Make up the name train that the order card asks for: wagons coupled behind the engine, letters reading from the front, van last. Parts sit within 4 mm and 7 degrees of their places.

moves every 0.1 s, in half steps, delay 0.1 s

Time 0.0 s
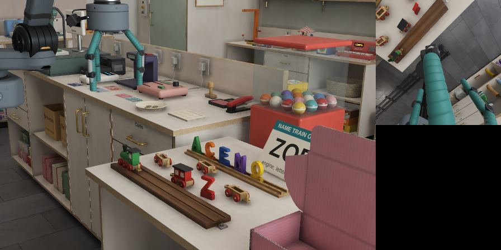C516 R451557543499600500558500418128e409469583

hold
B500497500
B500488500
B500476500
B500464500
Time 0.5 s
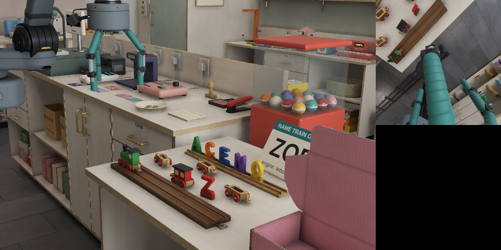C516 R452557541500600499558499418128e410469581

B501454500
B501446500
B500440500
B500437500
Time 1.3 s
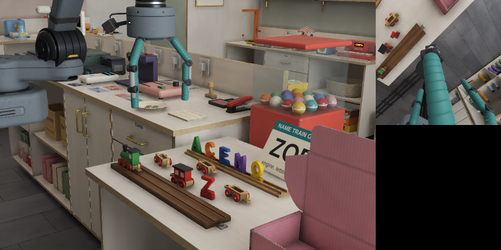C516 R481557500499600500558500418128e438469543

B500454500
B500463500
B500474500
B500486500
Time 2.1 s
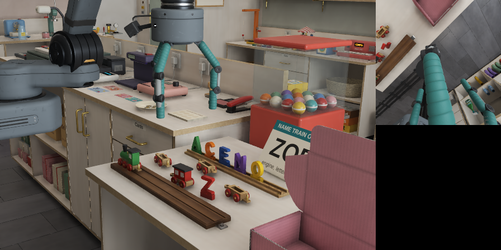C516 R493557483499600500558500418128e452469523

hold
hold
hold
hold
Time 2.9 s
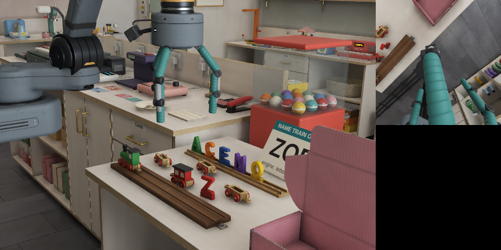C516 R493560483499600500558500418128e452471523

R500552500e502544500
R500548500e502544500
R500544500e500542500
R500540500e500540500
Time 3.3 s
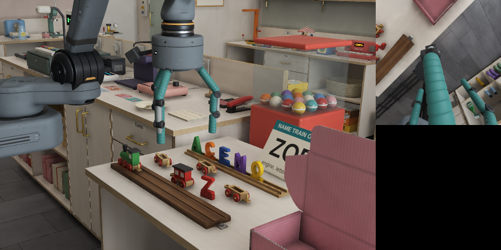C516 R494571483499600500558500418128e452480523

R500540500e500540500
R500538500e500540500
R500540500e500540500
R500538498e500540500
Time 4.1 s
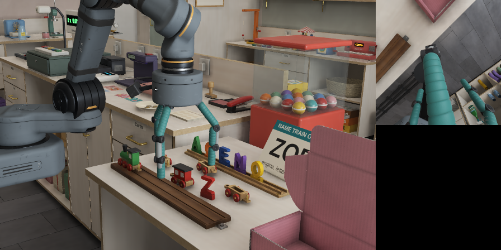C516 R493589483499600500558500418128e452498523

hold
hold
hold
hold
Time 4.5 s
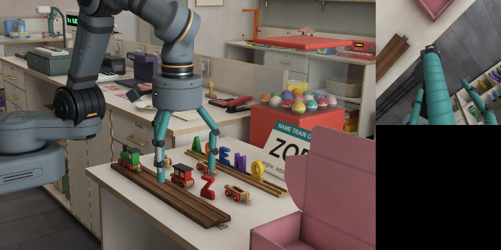C516 R493590483500600499558500418128e451502523

hold
R503506524500496500460
R505512552500490500460
R510518582500478500460
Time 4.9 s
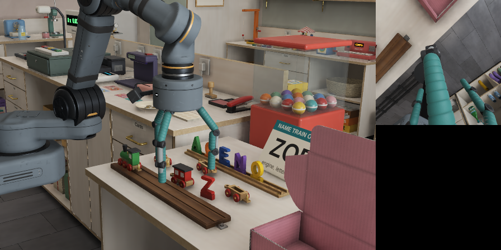C516 R494591486500600500560500420124e451502524

R511522604500468500460
R513526614500462500460
R513526616500456500460
R513526618500450500468
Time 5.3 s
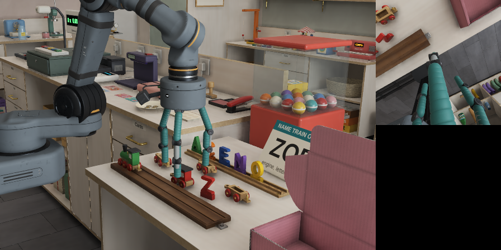C516 R497596509500600499578500437091e450500536

R511526616500446500500
R511526616500444500500
R513526616502442500500
R513526616502440500500
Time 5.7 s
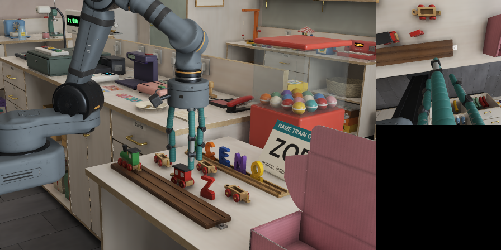C516 R500602534500600499597500474063e449500548

R513526616500440500500
R513526618500440500500
R513524616502440500500
R513526614502440498500
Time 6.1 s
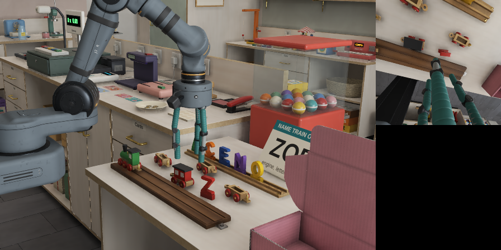C516 R503608560499600498598501520063e453502559

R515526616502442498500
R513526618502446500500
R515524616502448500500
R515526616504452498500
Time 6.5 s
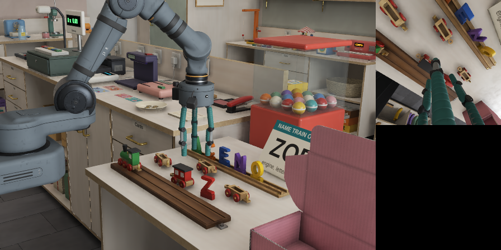C516 R506613583500600498583501556063e458506571

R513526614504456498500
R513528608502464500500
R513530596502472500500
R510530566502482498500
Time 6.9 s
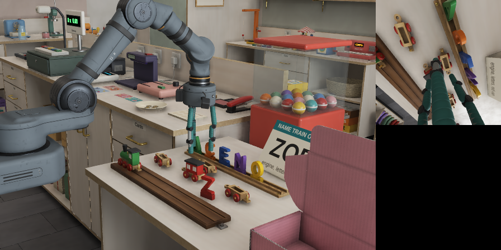C516 R509620610500600498558502582063e464514585

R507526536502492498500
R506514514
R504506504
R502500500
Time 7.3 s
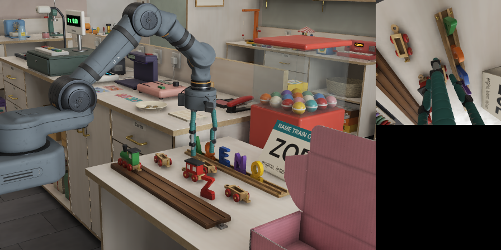C516 R511624618500600499553501585063e467520592

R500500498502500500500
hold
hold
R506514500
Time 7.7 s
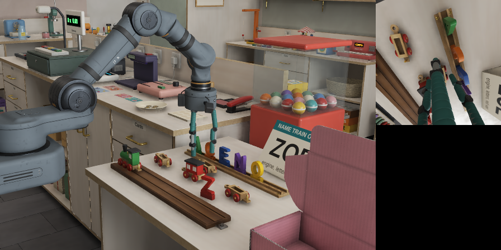C516 R511624617500600500553500585063e467519591

R510530500
R510538500
R508538500
R504532500
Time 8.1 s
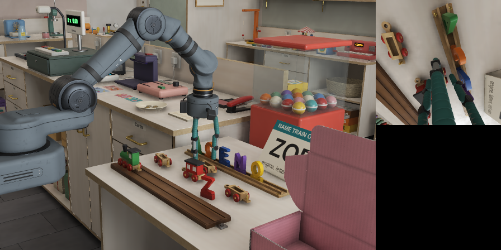C516 R512631617500600499553501585063e470522592

R500524500
R498514500
hold
R500500500
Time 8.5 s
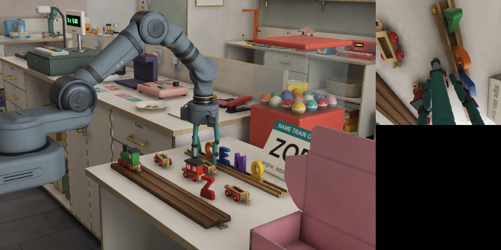C516 R512635617500600500553500585063e472525593

R500498500500498500478
hold
R500500500
hold
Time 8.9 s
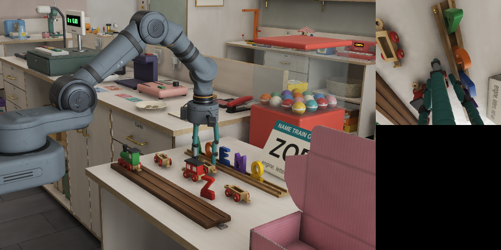C516 R512635617500600500552500585060e472525593

hold
hold
hold
hold
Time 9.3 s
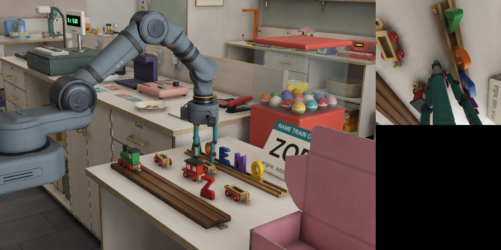C516 R513635617500600500552500585048e472525593

R500500500500500500490
hold
hold
hold
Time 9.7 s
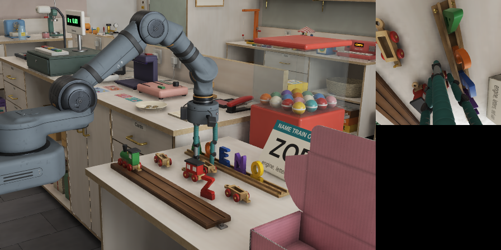C516 R513635617500600500552500585048e472525593

hold
R500476500500508500500
R498452498500520500500
R492438492500542500500
R486438488500564500500e466466491
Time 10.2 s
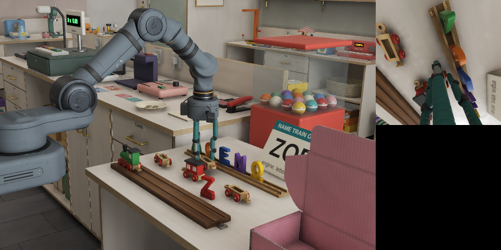C516 R512630617500600500558500582047e470522592

R480448483500574502500e462468491
R473458477498576502500
R471470473498576502500
R469478471498576502500
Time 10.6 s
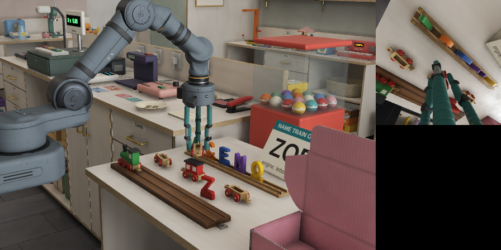C516 R508618613500600500591499541047e462515590

R467486471498576502500
R467492471498576502500
R469496471498576500500
R469498471498576500500
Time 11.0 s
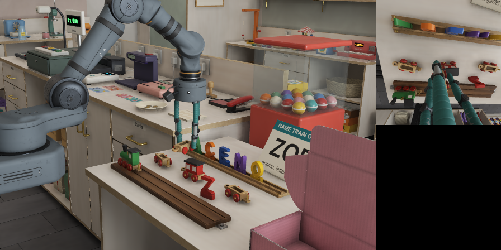C516 R501615607500600500599500484047e455510587

R467500471498576502500
R467500471500576502500
R467500471500576502500
R467500469498576502500
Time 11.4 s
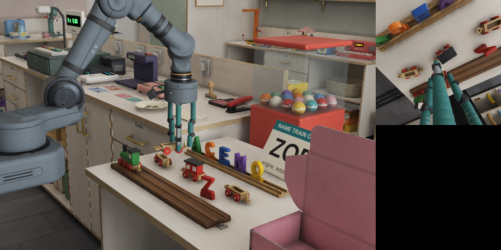C516 R494614601500600500573500432047e448507584

R467500469498576500500
R465500467498576500500
R461502465498576502500
R459504463498576502500
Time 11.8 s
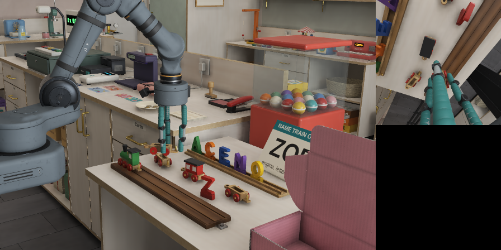C516 R488615595500600500531500405047e441504581

R455510459498576502500
R453520457498570500500
R467538469498546500500
R484550484498520502500
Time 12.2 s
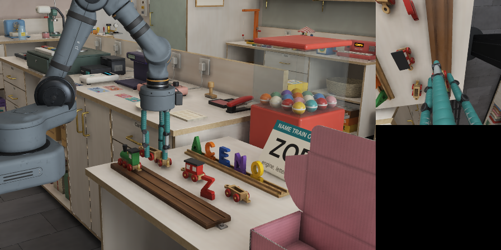C516 R477617585499600500468500405047e435502578

R496546496
R500532500
R498514500
hold
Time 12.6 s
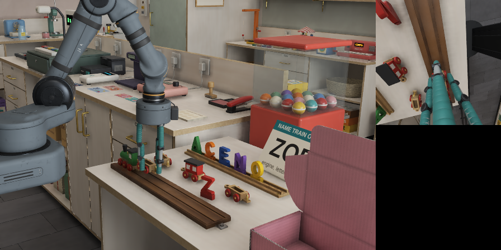C516 R475626583498600499460499408047e441505579

hold
hold
R498502500500500496500
R496502502500500494500
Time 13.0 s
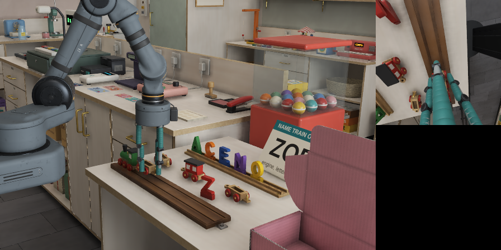C516 R474627583498600500460499408047e441505579

R496504504
R498506502
R500510500
R500512500
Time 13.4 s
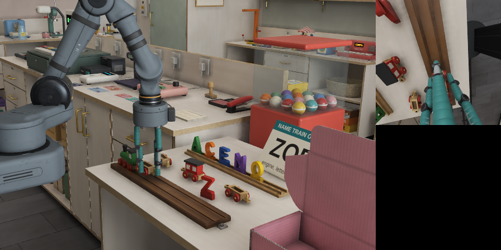C516 R474628584501600499460500408047e440505580

R500512500
R500512500
R500510500
R500508498
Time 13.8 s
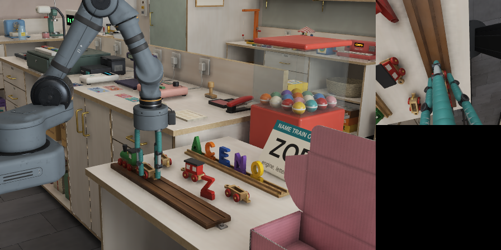C516 R474630584501600500460500408048e442506580

R500506498
hold
hold
R500498500498500498500
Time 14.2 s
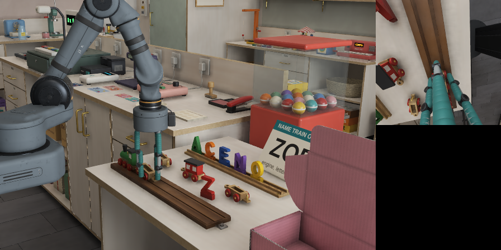C516 R474631584501600500460500408048e442506580

R500492500496500498500
R498486500494500496500
R498482502490500494500
R496484504488500492500
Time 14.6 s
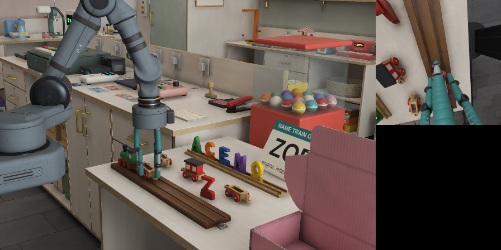C516 R474629584503600497460498408047e440506581

R498488504486500490500
R500490504488500490500
R500492504490500494500
R500496502494500496500
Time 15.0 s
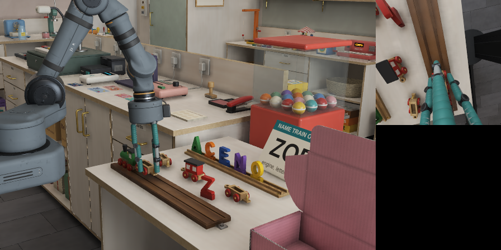C516 R473627585509599488459492409048e433505585

hold
hold
R500502500
R500506500
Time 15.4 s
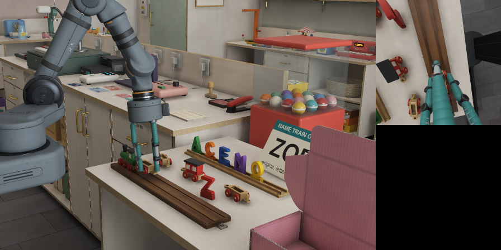C516 R473626585511598486459491409048e432505586

R500508500
R500510500
R500510500
R500510502
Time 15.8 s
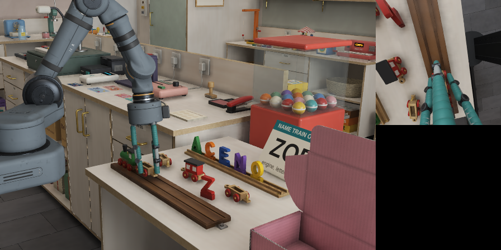C516 R473628585510598486459491409048e433506587

R500510500
R500512500
R500510500
R500508500
